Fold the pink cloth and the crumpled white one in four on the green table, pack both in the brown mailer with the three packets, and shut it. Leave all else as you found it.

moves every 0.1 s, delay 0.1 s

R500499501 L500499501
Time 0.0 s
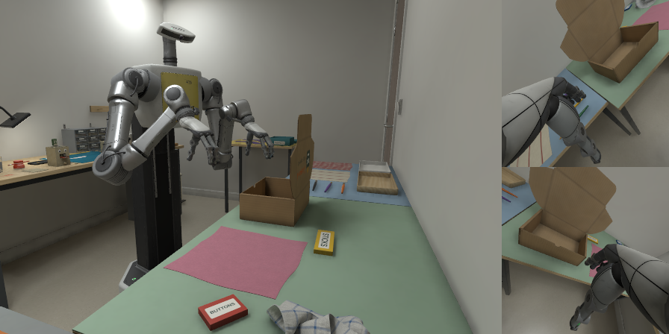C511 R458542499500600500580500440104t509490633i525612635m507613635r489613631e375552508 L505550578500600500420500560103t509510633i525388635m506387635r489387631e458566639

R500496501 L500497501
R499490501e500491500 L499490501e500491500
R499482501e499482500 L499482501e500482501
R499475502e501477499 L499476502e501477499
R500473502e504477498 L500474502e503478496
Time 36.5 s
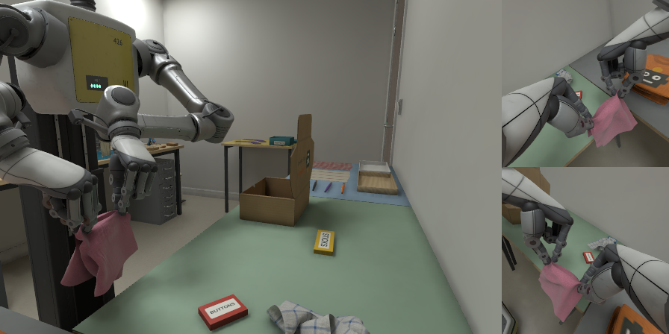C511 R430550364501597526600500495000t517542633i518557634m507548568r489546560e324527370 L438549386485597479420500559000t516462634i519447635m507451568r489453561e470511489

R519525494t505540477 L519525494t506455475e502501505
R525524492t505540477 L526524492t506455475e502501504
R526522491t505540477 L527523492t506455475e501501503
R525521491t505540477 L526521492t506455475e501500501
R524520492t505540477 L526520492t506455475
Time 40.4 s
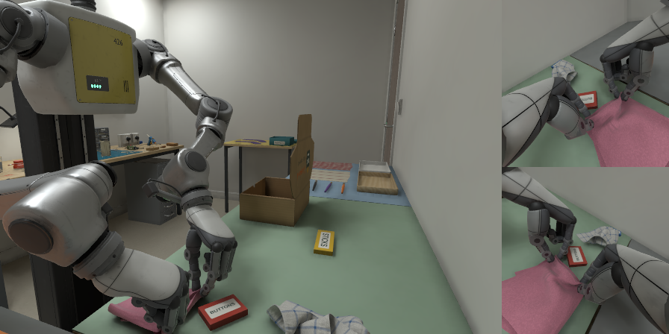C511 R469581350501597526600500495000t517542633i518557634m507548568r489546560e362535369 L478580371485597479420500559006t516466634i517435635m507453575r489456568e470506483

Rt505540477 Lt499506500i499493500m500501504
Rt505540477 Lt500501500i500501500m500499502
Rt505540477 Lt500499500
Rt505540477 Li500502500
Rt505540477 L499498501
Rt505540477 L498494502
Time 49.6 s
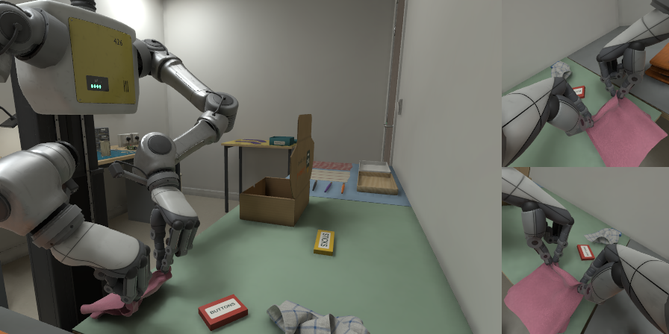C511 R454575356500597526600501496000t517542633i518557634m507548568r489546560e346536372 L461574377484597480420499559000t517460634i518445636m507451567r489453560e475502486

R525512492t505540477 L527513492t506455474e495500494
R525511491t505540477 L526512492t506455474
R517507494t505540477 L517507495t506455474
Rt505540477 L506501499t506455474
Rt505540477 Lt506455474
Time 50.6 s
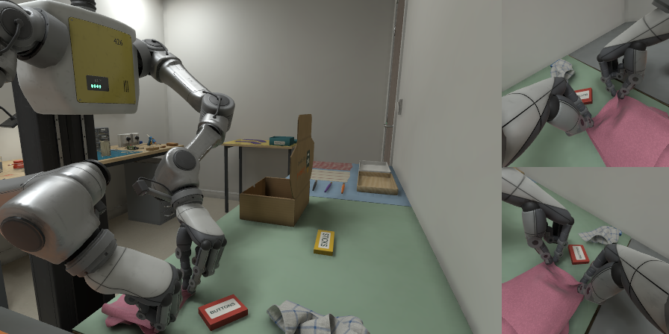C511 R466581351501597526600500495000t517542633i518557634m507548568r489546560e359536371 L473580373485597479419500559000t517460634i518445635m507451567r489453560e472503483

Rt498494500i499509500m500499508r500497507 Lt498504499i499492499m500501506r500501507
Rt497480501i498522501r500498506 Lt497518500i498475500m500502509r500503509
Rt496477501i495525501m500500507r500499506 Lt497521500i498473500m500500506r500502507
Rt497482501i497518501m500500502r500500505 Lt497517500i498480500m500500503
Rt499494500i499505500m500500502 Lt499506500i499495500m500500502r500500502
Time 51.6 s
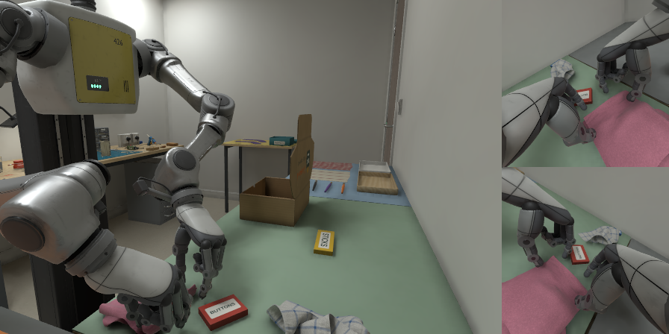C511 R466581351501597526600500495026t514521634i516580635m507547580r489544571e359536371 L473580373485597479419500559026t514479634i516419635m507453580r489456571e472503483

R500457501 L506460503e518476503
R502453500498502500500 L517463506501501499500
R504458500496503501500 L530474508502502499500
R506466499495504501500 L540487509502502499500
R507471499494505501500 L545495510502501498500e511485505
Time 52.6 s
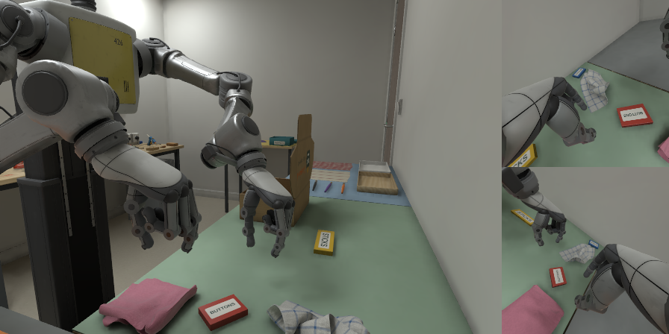C511 R471546349501599510598501482026t514521634i516580636m507547580r489544571e365530363 L508563381488598486422500563026t514478634i516420635m507453580r489456571e486486489

hold
R498499501 L498498501500500499500
hold
hold
hold
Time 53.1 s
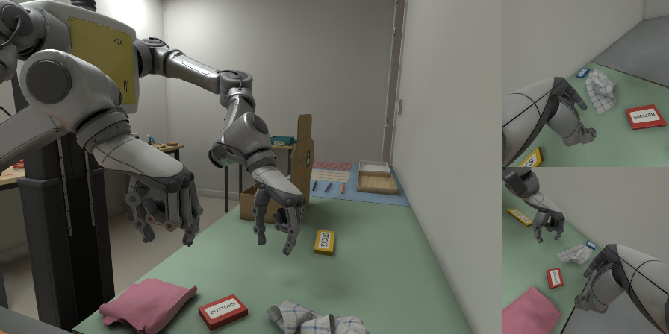C511 R471544348502600509598500481026t514521634i516580636m507547580r489544571e367529362 L511563382489598486422500563026t514478634i516420635m507453580r489456571e486484489

R500499502
hold
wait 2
B505495501
B515485502
B526475503
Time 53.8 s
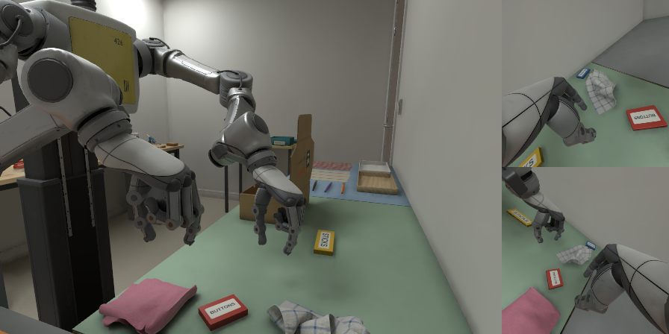C511 R472544348502600508598500481026t514521634i516580636m507547580r489544571e367529361 L512563381489598486422500563026t514478634i516420635m507453580r489456571e487485489

B531470504
B529471504
B521479503
hold
hold
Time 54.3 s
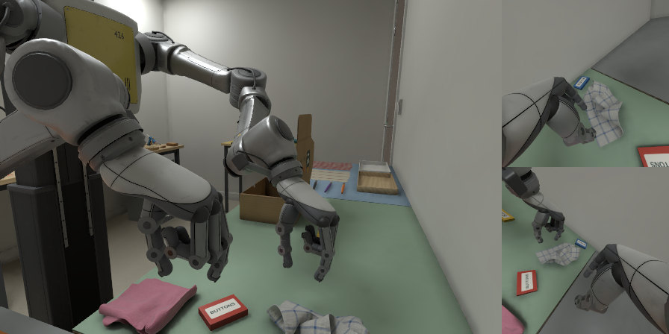C511 R483546329501600509598501482026t514521634i516580636m507547580r489544571e377529343 L522564363489599487421499562026t514478634i516420635m507453580r489456571e495484472

hold
hold
hold
hold
hold
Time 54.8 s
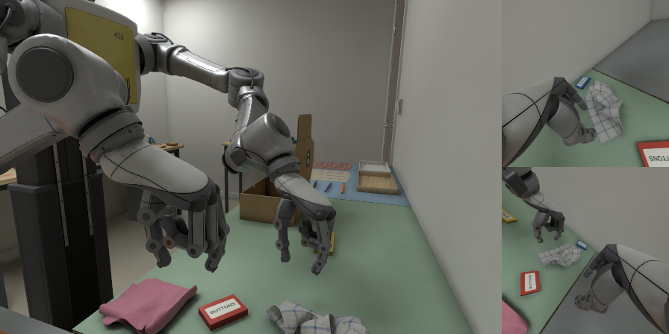C511 R482544331501600509598500483026t514521634i516580636m507547580r489544571e377529343 L522563365489598486421500562026t514478634i516420635m507453580r489456571e495485472

hold
hold
hold
L499516500
L498533498500499500500
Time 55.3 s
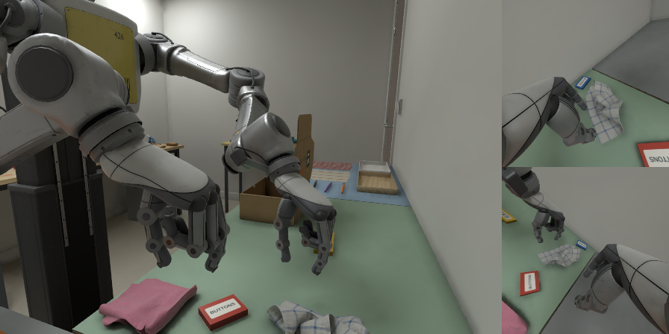C511 R482544331501600509598500483026t514521634i516580636m507547580r489544571e377529343 L522563365490598486421500562026t514478634i516419635m507453580r489456571e495484472

L498538498
L498535499
L498527501500499499500
L498517502e487510490
L499507502e493503494
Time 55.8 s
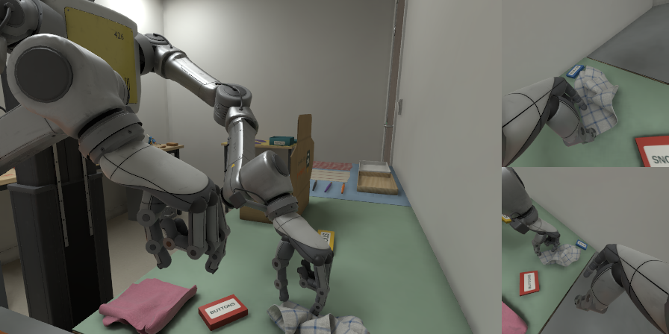C511 R482544331501600509598500483026t514521634i516580636m507547580r489544571e377529343 L521582364489599487420500561026t514478634i516420635m507453580r489456571e485497466

hold
R500499501 Lt500497500i501504500
Lt500492499i501509499m500500497r500500497
Lt501484498i502516497
Lt503470492i504528491m500500496r500500497
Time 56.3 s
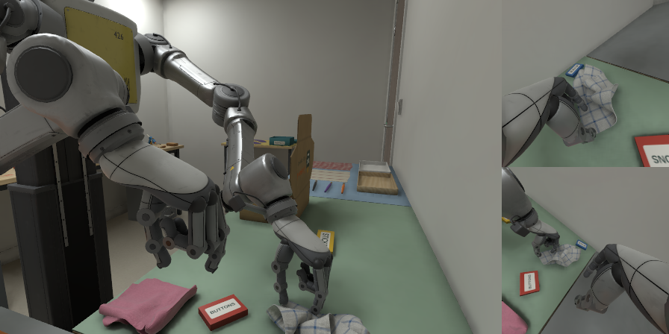C511 R482544331501600509598500483026t514521634i516580636m507547580r489544571e378529343 L521582364490599487420500560021t514477634i517425635m507453578r489456570e484497465

L500501502499500500500t505458483i506538482m500500497r500500497
L499500501t504465484i505531484m500500497r500500497
Lt503471486m500500497r500500497
Lt503471485i505527486m500500497r500499497
Lt503470484i505528484m500500497r500499497
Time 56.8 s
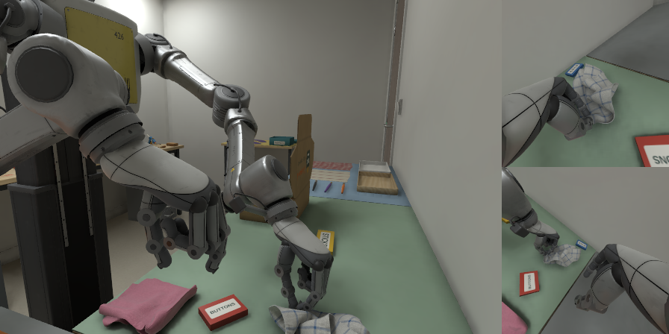C511 R482544331501600509598500483026t514521634i516580636m507547580r489544571e378529343 L521583364489598486420500560000t518458631i519442631m507453573r489456565e484498466

Lt503469484m500500497r500499497
Lt504468483i506528483m500500497r500499497
Lt504467483i506529483m500499497
Lt504467482r500499499
L499499502t504466482i506531482m500499499r500499499
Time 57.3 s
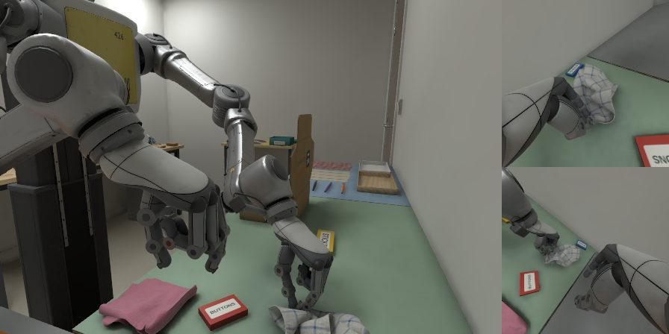C511 R482544331501600509598500483026t514521634i516580636m507547580r489544571e378529343 L521583364489598486420500560000t517458631i519443632m507452569r489455561e484498466

Lt504465481m500499499
Lt504465481i506532481
Lt505464481i507533480
Lt505463481
Lt505463480
Lt505462479i507534478
Lt505462479
Lt505462479i507535478
Lt505462479
Lt505462479
L499500502t505462479
Lt505462479
Lt505462479
R499497501 L499497502t505462479
R497489500501500500500 L498480504501499500500t505462479
R495479499502501499500 L498462505501497499500t505462478
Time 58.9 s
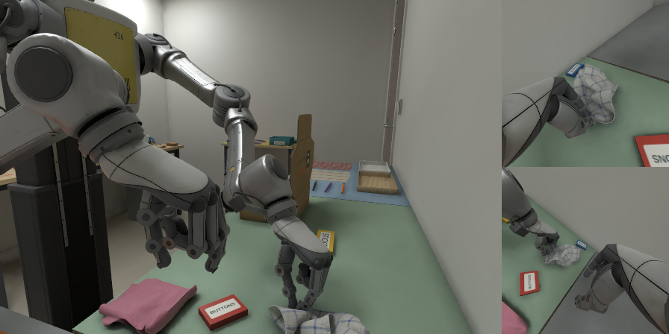C511 R482544331501600509598500483026t514521634i516580636m507547580r489544571e378529343 L521583364489598486420500560000t517458632i519443633m507451567r489454560e485498466

R494474499503501499500 L498452505501497499500t505461478i507536477e521472511
R494474499503501499500 L496452506501497500500t505461478e520469508
R494475499503500499500 L496451507501497500500t505461478e518468507
R494476499503500500500 L495452508502497500500t505461478e515469508
R495477501504501500500 L493451512502495500500t505461478e515468508
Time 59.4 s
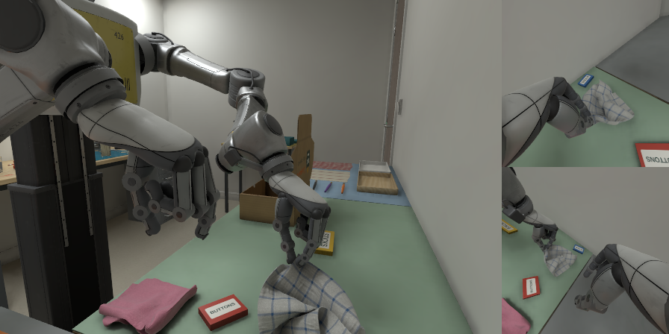C511 R479532330503599514598499481026t514521634i516580636m507547580r489544571e378526339 L520560366492599487417500555000t517458632i519443633m507451567r489454560e496483473

R495478503504501499500 L491452515502494499500t505461478
R495478504503500499500 L489452518503494499500t505461478
R496478505503500500500 L488451519503494499500t505461478
R496478505503501500500 L488452519504493499500t505461478e507468505
R495479505504501499500 L488453519504493500500t505461478e506466504
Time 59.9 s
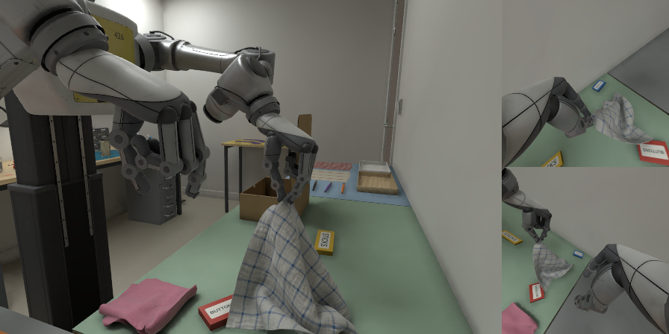C511 R477520331504598520598500480026t514521634i516580636m507547580r489544571e380522336 L516534374495599490411500546000t517458632i519442633m507451567r489454560e504468480

R495480505504500499500 L486454519503493500500t505461478e505468505
R495480505503500500500 L482456518503493499500t505461478e503470501
R495480506502500500500 L477458517503494499500t505461478
R495482506 L472463516503494499500t505461478
R495483506501500499500e498488493 L467470513503494499500t505461478
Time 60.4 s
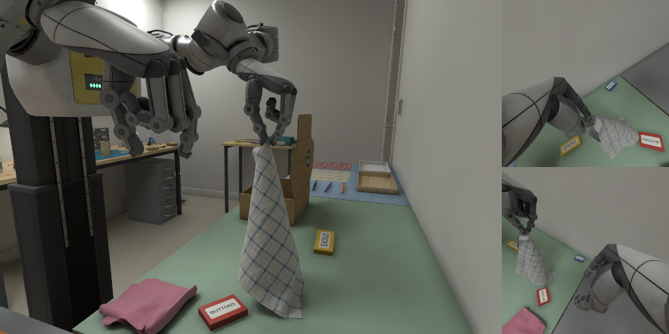C511 R475509334505596526598500479026t514521634i516580636m507547580r489544571e382519333 L507511384498600494406500534000t517458632i519442633m507451567r489454560e506451483

R494485506e491483489 L464475511503495500500t505461478
R494487506e494486490 L462478510503496500500t505461478
R495487506 L461480510503495499500t505461478
R495487506e501491494 L462480510503495499500t505461478e489472482
R495488506e498489492 L465482509503496500500t505461478e486460483
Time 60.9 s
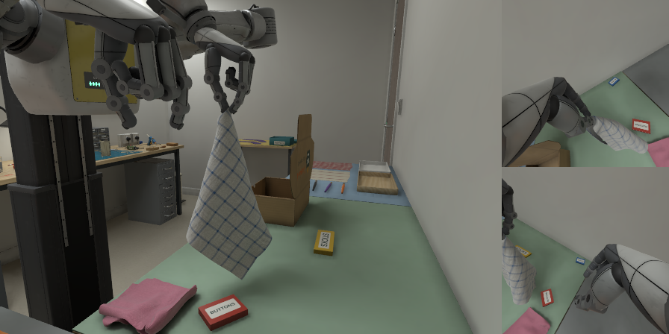C511 R472501336506596526598499479026t514521634i516580636m507547580r489544571e380513328 L489498390500600497403501525000t517457633i519442633m507451567r489454560e504442478

R496492505e498492494 L477488507t505461478e490472489
R498496503 Lt505461478e496490496
Lt505461478
Lt505461478
L499499501t505461478
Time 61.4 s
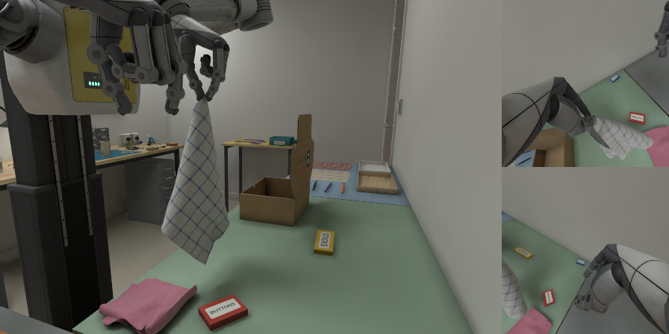C511 R471498338506596527598499479026t514521634i516580636m507547580r489544571e379510326 L479493392500600500402500521000t517457633i519442634m507451567r489454560e500430474

Lt505461478
L497498501t505461478
R498498501 L497498501t505461478
Lt505461478
Lt505461478i507537477
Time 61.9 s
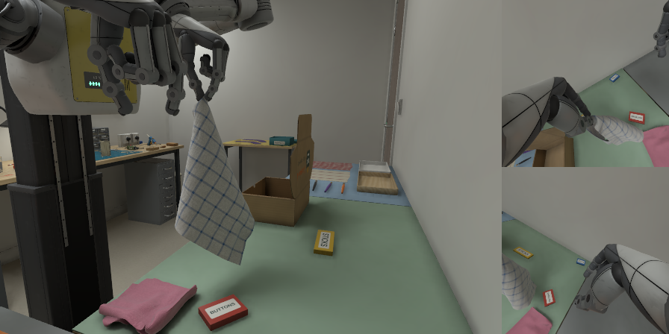C511 R471498337506596527598499479026t514521634i516580636m507547580r489544571e378510326 L479493392500600500402500521000t517457633i519442634m507451567r489454560e500430473

Lt505461478
Lt505461478
Lt505461477
Lt505461477
Lt505461477
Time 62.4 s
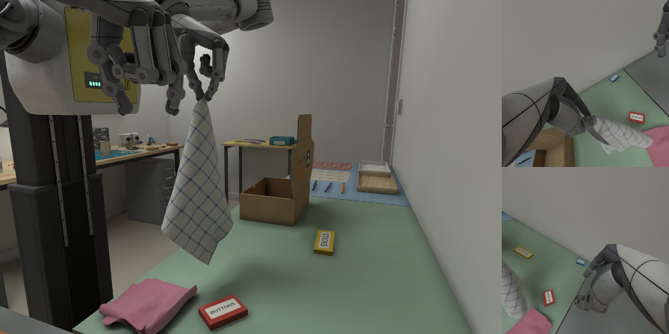C511 R471498337506596527598499479026t514521634i516580636m507547580r489544571e378510326 L479493392500600500402500521000t517457633i519442634m507451567r489454560e500430473

Lt505461477
Lt505461478
Lt505461477
Lt505461477
Lt505461477i507538476
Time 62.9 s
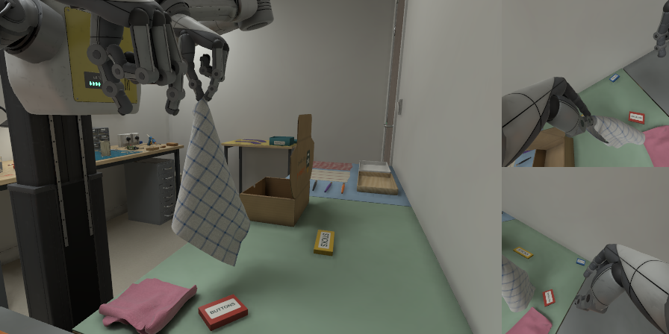C511 R471498337506596527598499479026t514521634i516580636m507547580r489544571e378510326 L479493392500600500402500521000t517457633i519442634m507451567r489454560e500430473

Lt505461478
Lt505461478
Lt505460478
Lt506460477
Lt506460477
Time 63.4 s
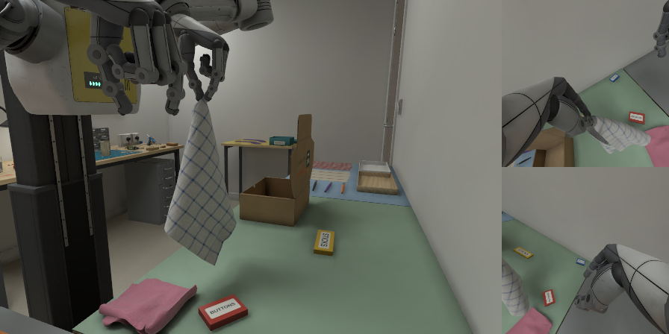C511 R471498337506596527598499479026t514521634i516580636m507547580r489544571e378510326 L479493392500600500402500521000t517457633i519442634m507451567r489454560e500430473

Lt506460477i508538475
Lt506460477
Lt506460477
Lt505460477
Lt505460477
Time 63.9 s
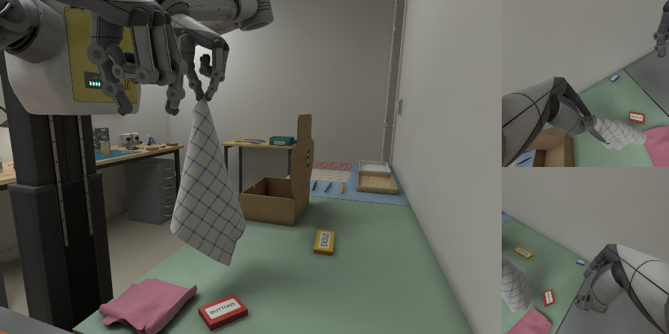C511 R471498337506596527598499479026t514521634i516580636m507547580r489544571e378510326 L479493392500600500402500521000t517457633i518442634m507451567r489454560e500430473

Lt505460477
Lt505460477
Lt505460477
Lt505460477
Lt505460477
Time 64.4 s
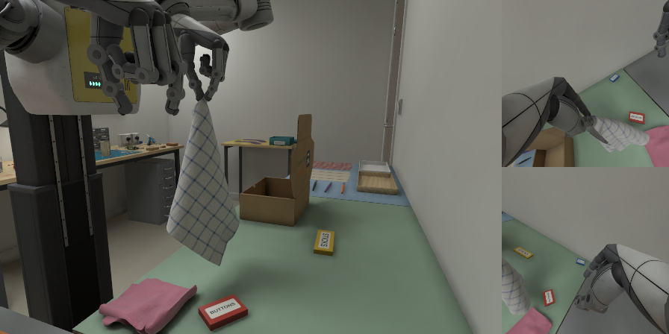C511 R471498337506596527598499479026t514521634i516580636m507547580r489544571e378510326 L479493392500600500402500521000t517457633i518442634m507451567r489454560e500430473

Lt505460477
Lt505460477
Lt505460477
Lt505460477
Lt505460477
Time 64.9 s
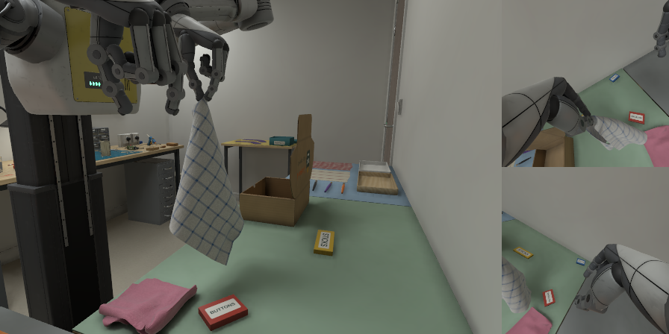C511 R471498337506596527598499479026t514521634i516580636m507547580r489544571e378510326 L479493392500600500402500521000t517457633i518442634m507451567r489454560e500430473

Lt505460477
Lt505460477
Lt505460477
Lt505460477
Lt505460477
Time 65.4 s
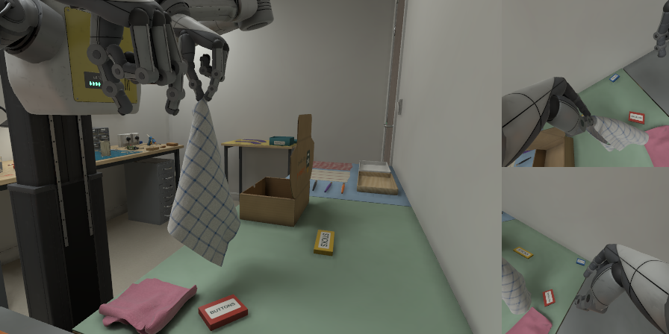C511 R471498337506596527598499479026t514521634i516580636m507547580r489544571e378510326 L479493392500600500402500521000t517457633i518442634m507451567r489454560e500430473

Lt505460477
Lt505460477
Lt505460477
Lt505460477
Lt505460477
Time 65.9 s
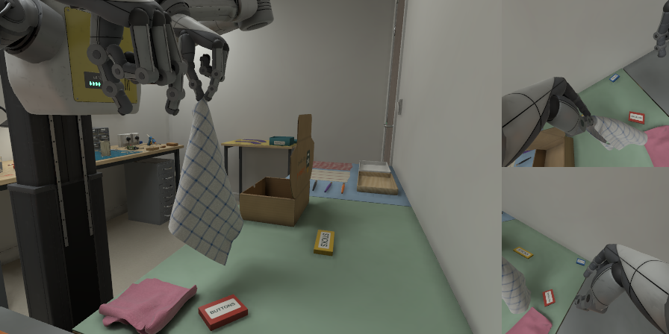C511 R471498337506596527598499479026t514521634i516580636m507547580r489544571e378510326 L479493392500600500402500521000t517457633i518442634m507451567r489454560e500430473

Lt505460477
Lt505460477
Lt505460477
Lt505460477
Lt505460477
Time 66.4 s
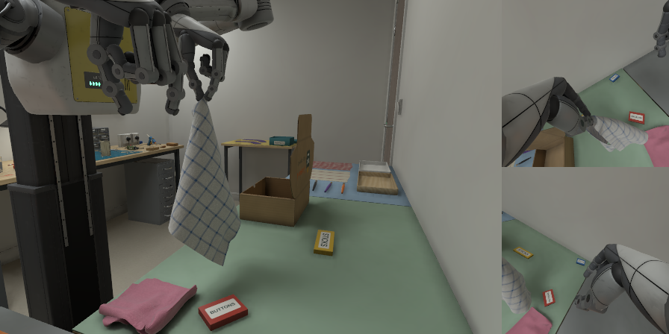C511 R471498337506596527598499479026t514521634i516580636m507547580r489544571e378510326 L479493392500600500402500521000t517457633i518442634m507451567r489454560e500430473

Lt505460477
Lt505460477
Lt505460477
Lt505460477
Lt505460477
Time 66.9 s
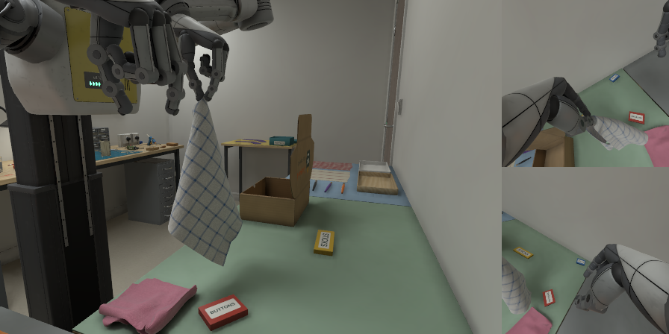C511 R471498337506596527598499479026t514521634i516580636m507547580r489544571e378510326 L479493392500600500402500521000t517457633i518442634m507451567r489454560e500430473

Lt505460477
Lt505460477
Lt505460477
R499501502 L501505502500496500500t505460477e498500496
R499505502 L504516503500490500500t505460477e495496492
R499509502 L506524505500487500500t505460477e495501490
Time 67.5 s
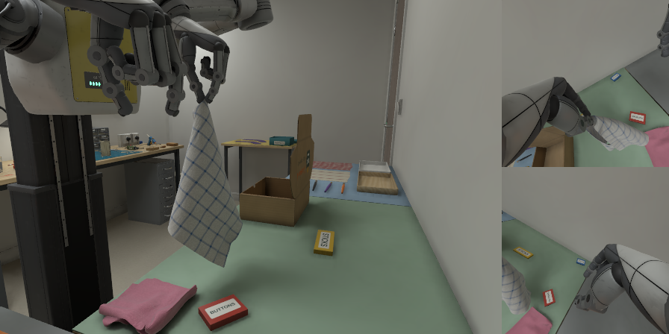C511 R471499338506596527598499479026t514521634i516580636m507547580r489544571e378510326 L479495392500600500401500517000t517457633i518442634m507451567r489454560e499430473

R499513503 L507528508500487499500t505460477e500512494
R499516506 L508531513499491499500t505460477e504519500
R499520510 L509534519499496500500t505460477
R498523513 L510535524500498500500t505460477
R498524514 L510535525t505460477
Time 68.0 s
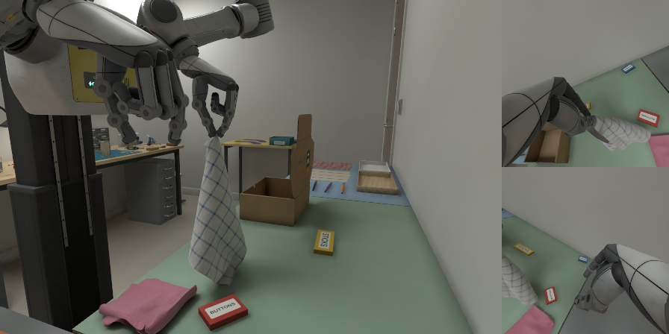C511 R471508340506596527598499479026t514521634i516580636m507547580r489544571e375515329 L484513398500600500400500500000t517457633i518442634m507451567r489454560e500436472

R498524518499501500500 L513534525t505460477
R498524523499502501500 L517531525t505460477
R498524528498503501500 L521529526t505460477e510514524
R498523531498503500500e498520520 L524527527t505460477e510520529
R497523533498503500500e499521522 L524526528t505460477
